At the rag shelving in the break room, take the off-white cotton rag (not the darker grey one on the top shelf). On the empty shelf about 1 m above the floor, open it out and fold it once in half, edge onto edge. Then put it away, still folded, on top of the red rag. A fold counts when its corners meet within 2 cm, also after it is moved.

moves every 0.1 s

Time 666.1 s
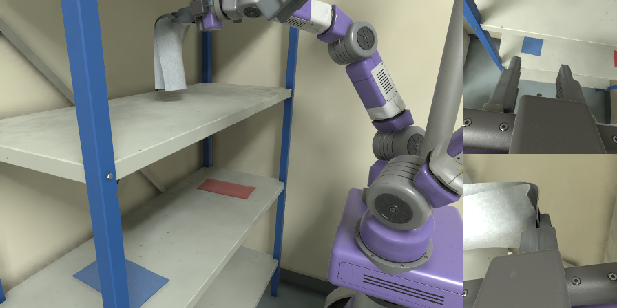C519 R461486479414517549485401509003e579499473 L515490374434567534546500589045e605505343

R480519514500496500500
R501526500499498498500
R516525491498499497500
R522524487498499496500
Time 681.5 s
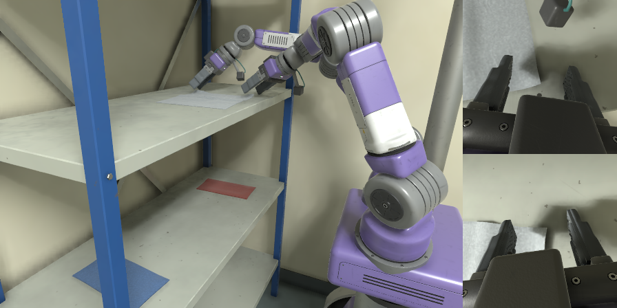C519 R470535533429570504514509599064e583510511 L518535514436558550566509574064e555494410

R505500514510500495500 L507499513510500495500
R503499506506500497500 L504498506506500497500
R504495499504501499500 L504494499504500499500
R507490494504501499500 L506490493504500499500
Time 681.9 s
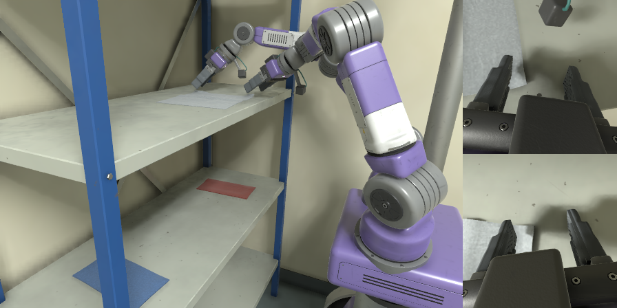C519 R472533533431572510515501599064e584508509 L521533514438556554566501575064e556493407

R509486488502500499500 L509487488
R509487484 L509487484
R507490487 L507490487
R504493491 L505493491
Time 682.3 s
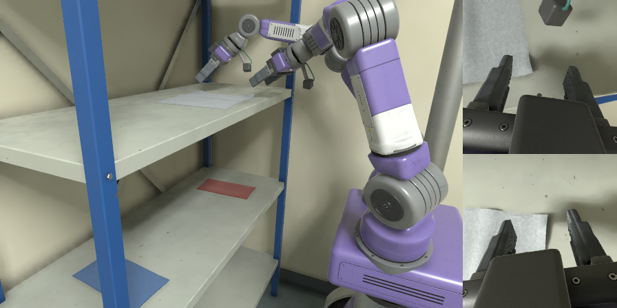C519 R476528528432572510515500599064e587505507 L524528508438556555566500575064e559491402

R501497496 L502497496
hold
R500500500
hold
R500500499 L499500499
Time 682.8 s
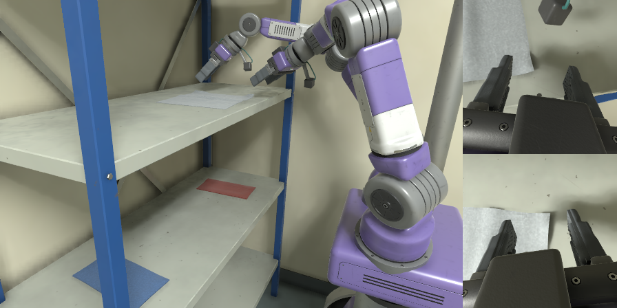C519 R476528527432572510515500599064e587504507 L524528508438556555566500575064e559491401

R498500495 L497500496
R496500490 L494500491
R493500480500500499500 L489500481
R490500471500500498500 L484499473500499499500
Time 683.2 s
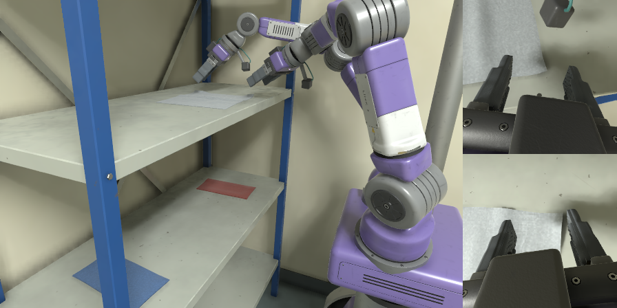C519 R473528521432573510514500599064e586504505 L520528502438556555566500575064e560490397

R486499461500500498500 L479499464
R484499456500500498500 L475499459500498500500
R484499454500500498500 L474499457
R484500454500500498500 L474500457500498500500
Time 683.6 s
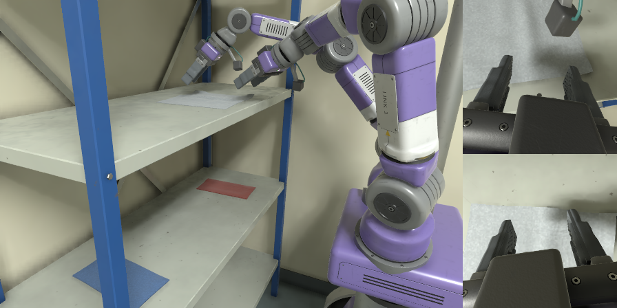C519 R467528502435575510514500599064e578505496 L510527485437556553564500576064e565489383

R483502454500500498500 L475502457
R482503455 L476503457
R484505460500500499500 L480505461
R486506468 L485506469499499500500
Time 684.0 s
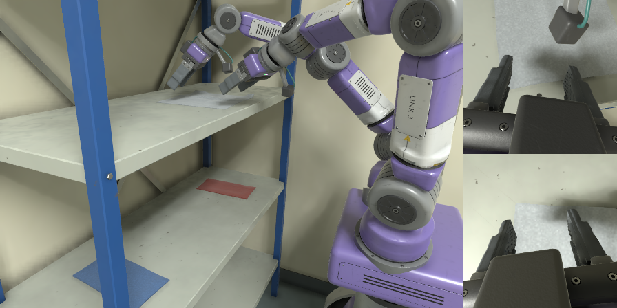C519 R460530483436577510514499599064e569509485 L501529467436556553564500577064e574489372

R490505478 L490505479
R494503487 L493503487
R498501494 L497501494
hold
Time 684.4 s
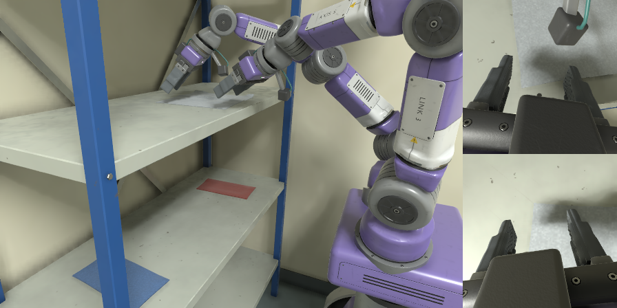C519 R458531478436577510514500599064e565512480 L498530462436556552563500578064e577490369

L500500500
hold
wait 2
R497503502 L497504501501500499500
R493507503 L493508503
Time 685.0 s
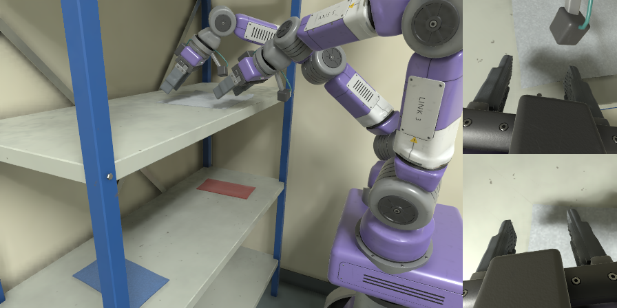C519 R457532479436576510514500599064e564513480 L497532462436557552563499578064e575490370

R489513504501500499500 L489513505501500499500
R488517504502500499500 L488515505502500499500
R492515502 L492515503
R497511501501500500489 L497511502501500500488
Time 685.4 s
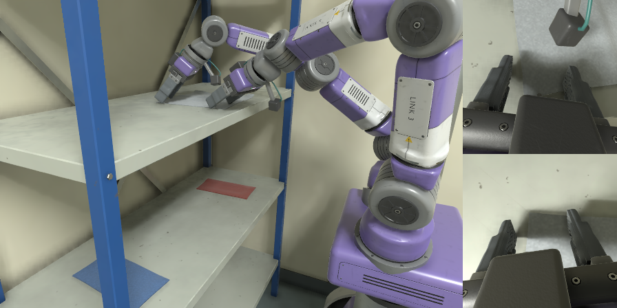C519 R453538480437577511514497599064e561516480 L493537464437556553563497578064e572490372

R501505503500500500500 L502506503
R501502506500500500477 L504503504500500500477
R500502507 L505503506
R501502506500500499490 L505503507500500499476
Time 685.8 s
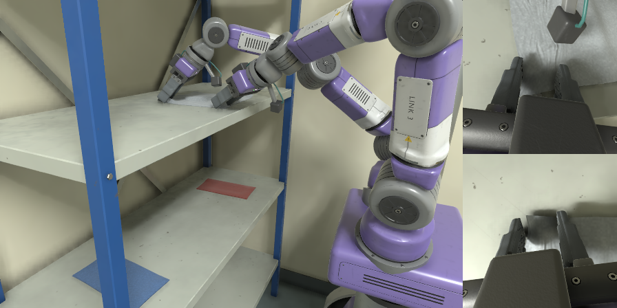C519 R454538482437577511514497599035e562516481 L495537466436555554563497578035e572490372

R501502507499500499490 L504503505499500499500
R500502506499500500497 L503503504
R500502505500500500500
L501503502
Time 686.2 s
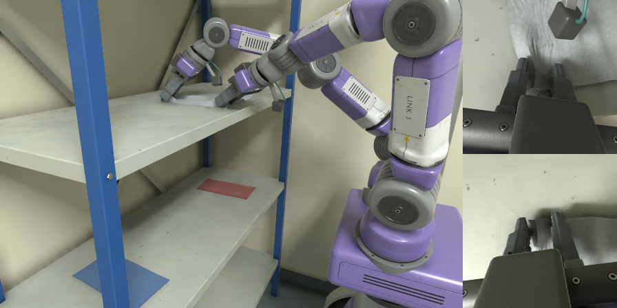C519 R454538484437577511514498599029e562515482 L496537467436556554563497578030e571490373

hold
hold
R500501502500500499492 L501501502499500500492
R500499504500500499490 L503500504499500500490
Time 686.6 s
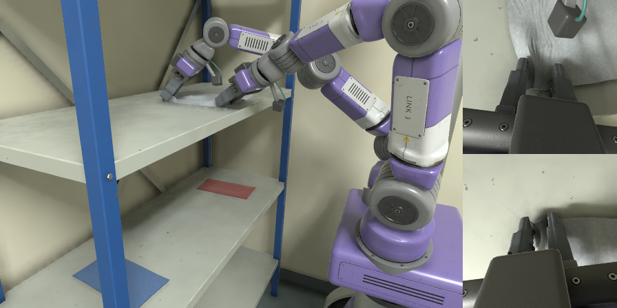C519 R454538485437577511515497599019e562516482 L496537468436556553563498578030e571490373

R500499506499500500490 L504499505500500499490
R501498507499500500491 L504499505
R501498506500500500495 L504499505500500500490
R501499505500500500495 L503499504500500501480
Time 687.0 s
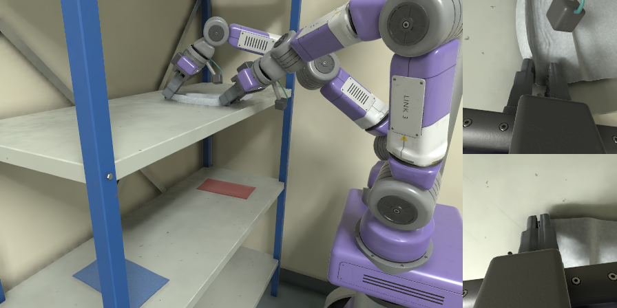C519 R454537487437577511514498599003e562516483 L498537470437556553563497578020e570490374

L502499502
hold
L500499500
R500499500
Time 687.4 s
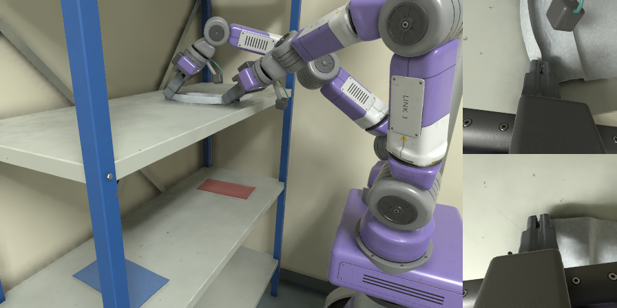C519 R454537488437577511514498599003e562516484 L498536470436556553563497578002e570489374

R500496501 L500496501499500500500
R500493501499500501500 L501494501
R500492501 L501493501498500500500
R501492502499500501500 L501492501498500501500
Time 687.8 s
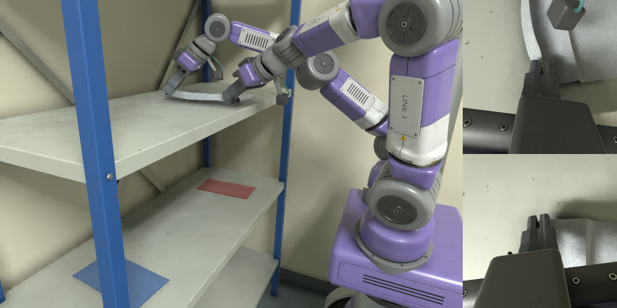C519 R454534488437577510515499599003e562516483 L499534470436557552563499578002e570489374

hold
R500499500499500500500 L500498500
hold
hold
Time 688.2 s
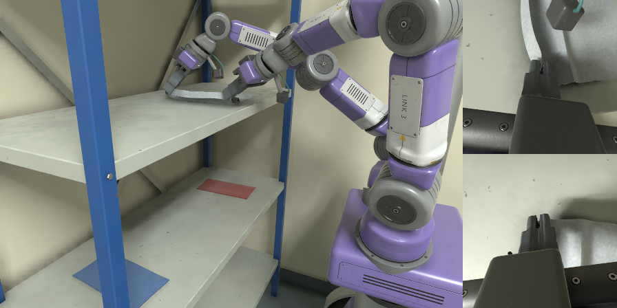C519 R454534488436577509514500599003e561517483 L499533471436557552563500578002e570489374

R501495502499500502500 L501495503499501501500
R503489506498500503500 L502490506497501501500
R506482513495500505500 L506483512494501503500
R508478518491501506500 L508478518491502505500
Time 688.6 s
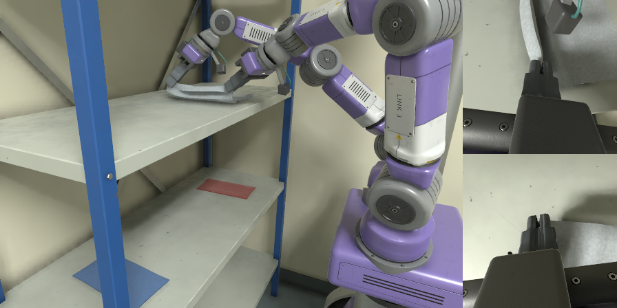C519 R456528492432573505515507599003e565514487 L500528474435558549564507576002e569489376

R511478523489501506500 L510479524489501505500
R512483525488500506500 L511484526488500505500
R512490528488500506500 L512490527488500506500
R513496529488500506500 L513497529488500507500
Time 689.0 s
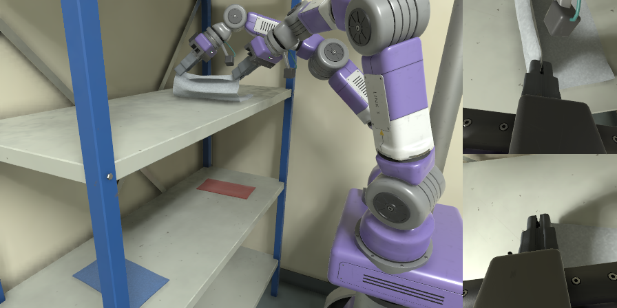C519 R461522503426567493514525596003e573510498 L505521486431561539563525573002e562490388

R514505529488499506500e526498534 L513506530489500506500
R513513530488500505500e526501534 L513513530489500506500
R512518528490500505500 L511519527490500505500
R511519523492500504500 L510521523492500504500
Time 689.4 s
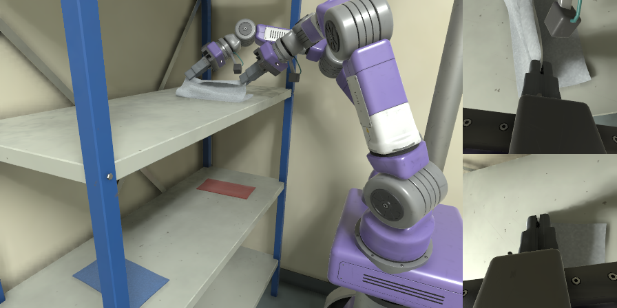C519 R467528516421559483511541590003e584509512 L510528498426561529561541568002e557492404

R508517516494500503500 L508517516494500503500
R504512510496500502500 L505511510496500502500
R502506504 L501506504
L500502501
